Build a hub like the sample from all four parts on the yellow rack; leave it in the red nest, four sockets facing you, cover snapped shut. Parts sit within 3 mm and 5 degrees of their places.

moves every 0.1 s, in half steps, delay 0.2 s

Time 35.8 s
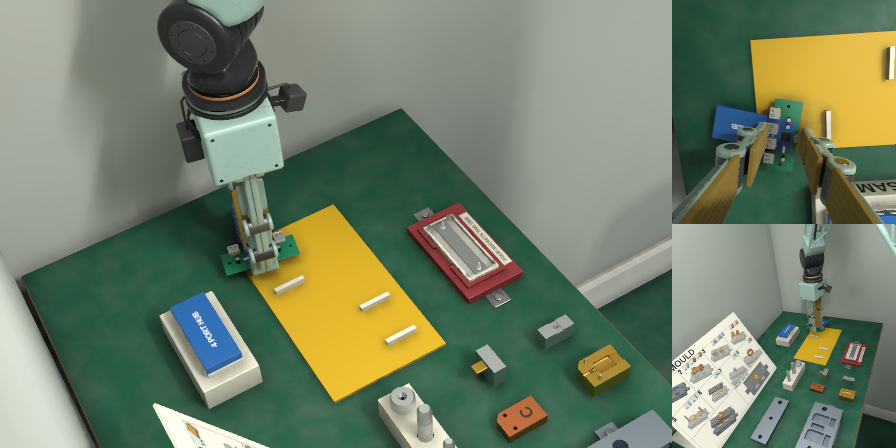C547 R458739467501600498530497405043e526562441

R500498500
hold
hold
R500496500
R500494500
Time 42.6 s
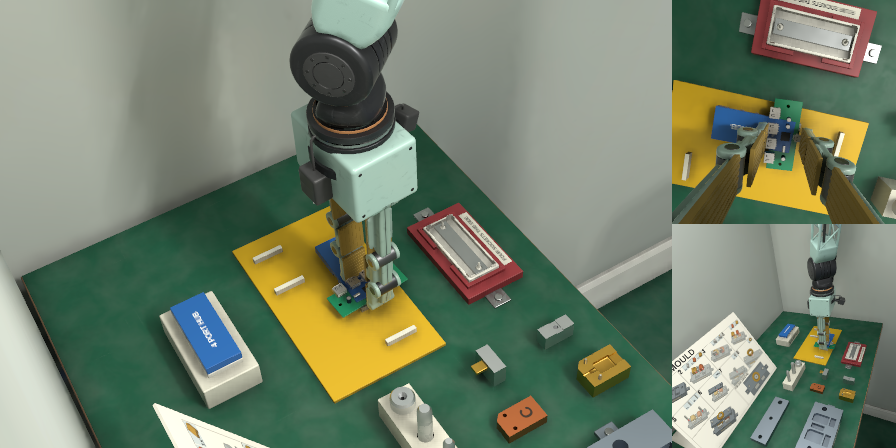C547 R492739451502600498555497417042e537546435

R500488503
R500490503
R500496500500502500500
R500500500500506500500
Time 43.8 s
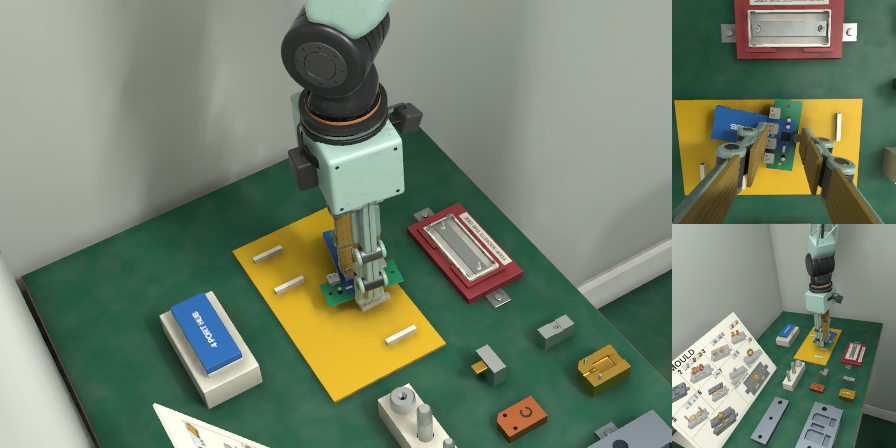C547 R490736450501600498529497404042e538545433

R488500489500536500500
R487500488500536500500
R487500488500536500500
R487498488499538502500
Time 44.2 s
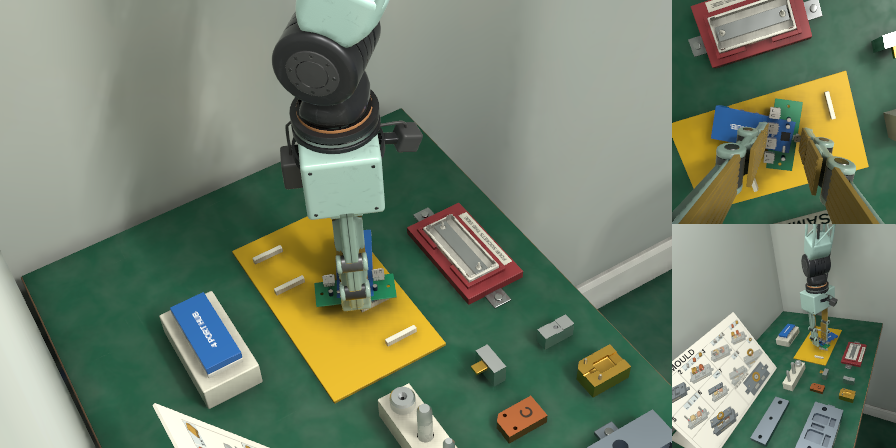C547 R487736447501600497501497400042e536545430

R487498488499538502500
R487498488499536502500
R487500488500536500500
R485502489500536500500
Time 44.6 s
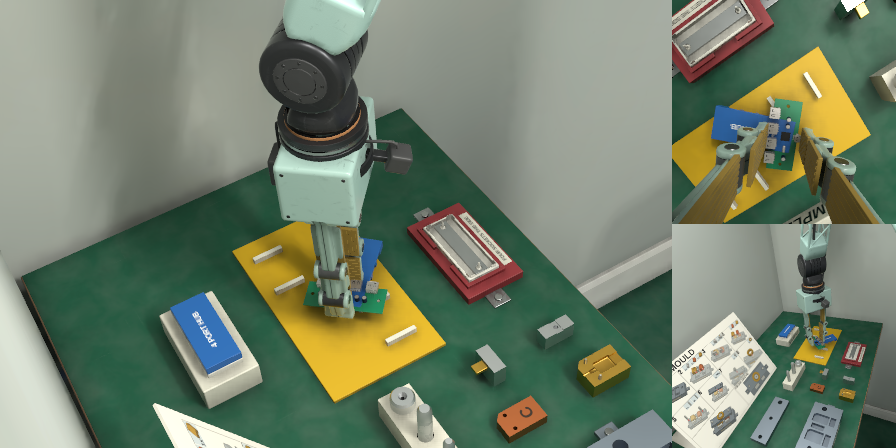C547 R484735444500600497472497404042e535546429

R487502491500538500500
R490502490500538500500
R491500488499536502500
R491500488499536502500
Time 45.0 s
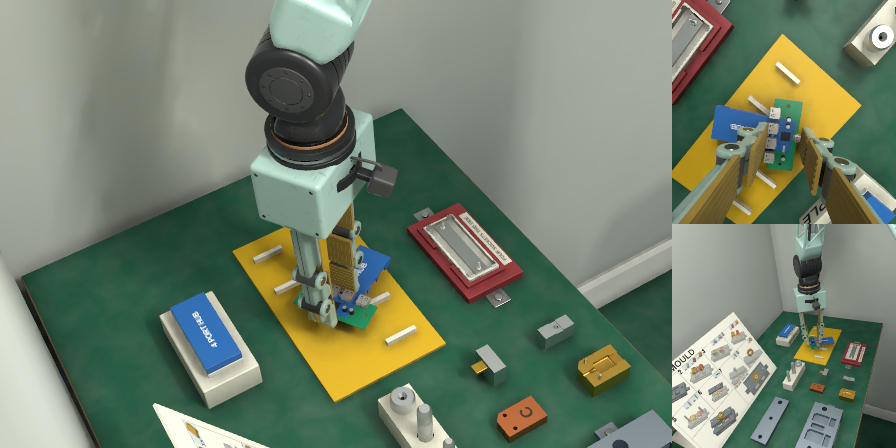C547 R481736441500600497445497416042e534547427

R493500490500534500500
R493500492500530500500
R494500495500524500500
R495500496500518500500
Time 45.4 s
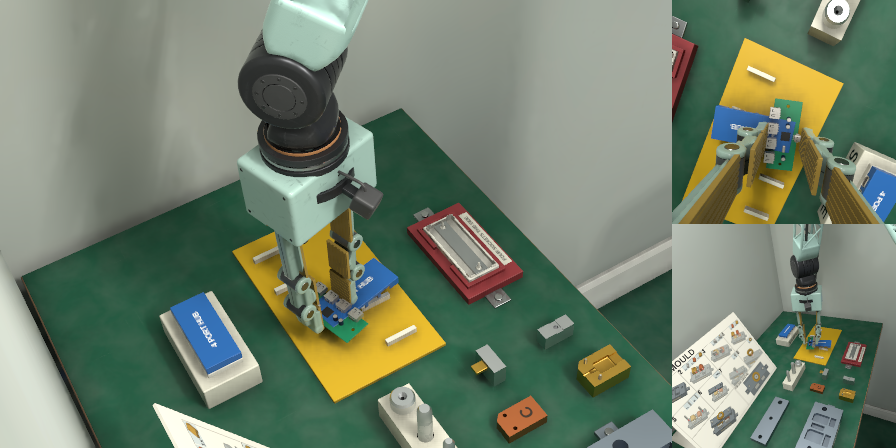C547 R478736439499600498425497434042e533547425

R498502496500514500500
R500500497500508500500
hold
hold
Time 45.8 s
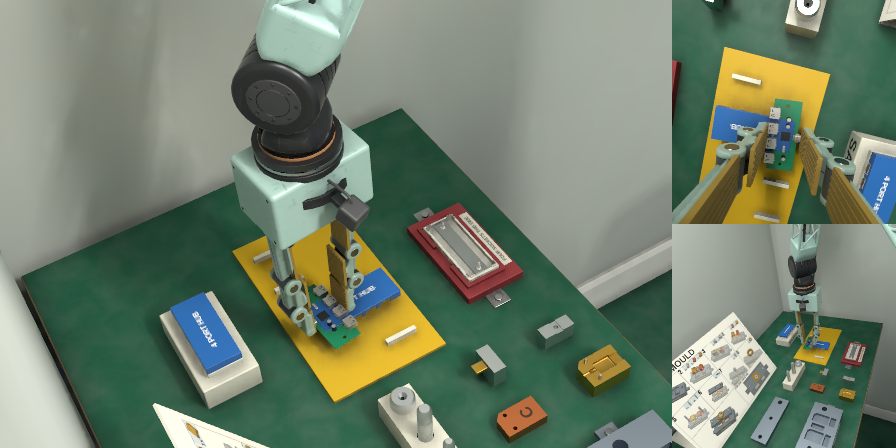C547 R477736438498600498417497444042e533547425

R500500500500502500500
hold
hold
R500504500
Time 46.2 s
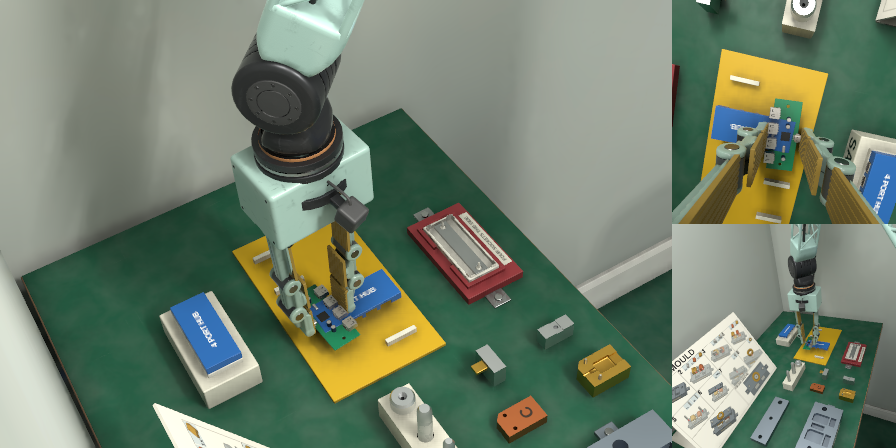C547 R477736438498600498416497445042e533547425

R500508500
R499512502
R500514500
R500512500
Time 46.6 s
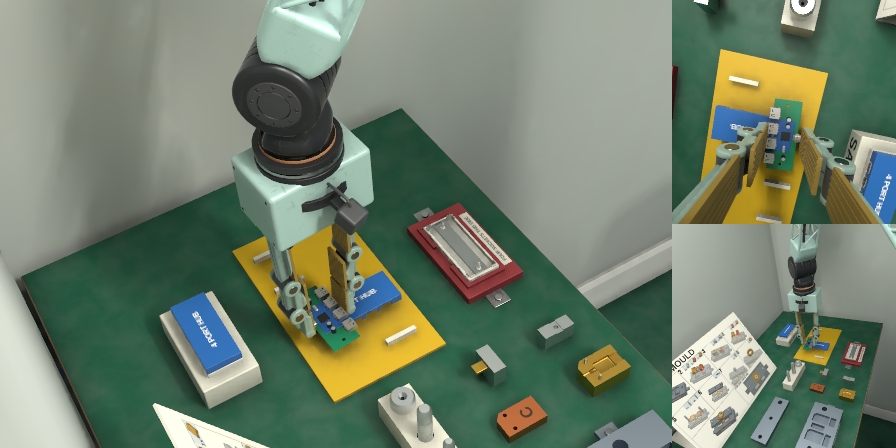C547 R477737438498600498416497445042e532548425

R500508500500500500514
R500502500500500500511
hold
hold
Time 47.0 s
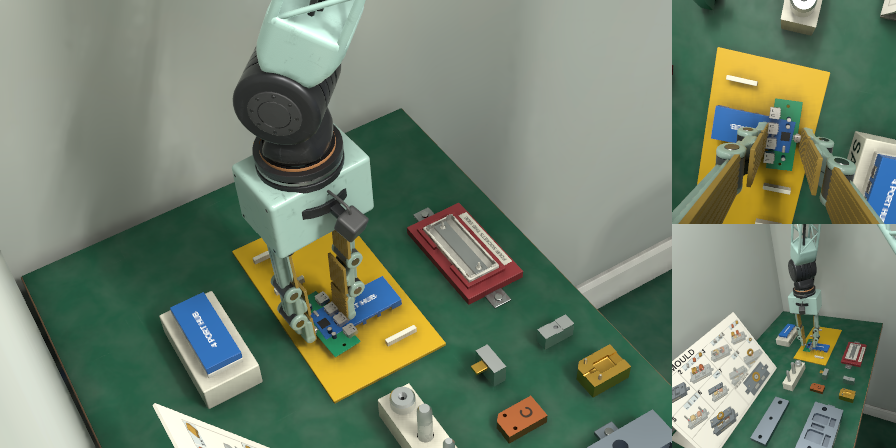C547 R477739438498600498416497445042e531550425

hold
R502498501500500500504
R502494501500500500508
R502488501
